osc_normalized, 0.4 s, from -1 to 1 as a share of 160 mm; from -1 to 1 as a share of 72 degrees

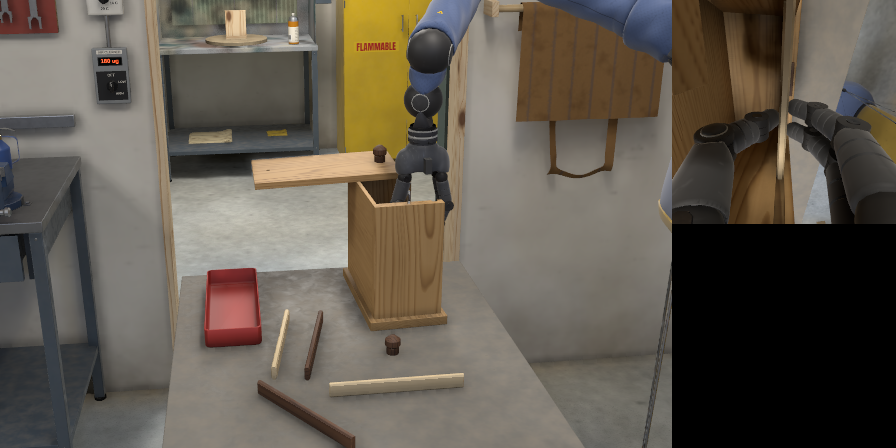R 628 -204 176, -1 1 -100, -97 -25 1, 7, tips 0 -16 177, 15 13 178, -15 13 178. Base. Camera 668 1509 797, 8 -94 -34, -100 -8 -1

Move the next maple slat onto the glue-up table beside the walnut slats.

[0.001, 0.003, 0.057, 0.000, 0.000, 0.000, 1.00, 0.000, 0.067, -0.033, 0.000, -0.049, -0.019, 0.000, -0.046, -0.018, 0.000, 0.000, 0.000]
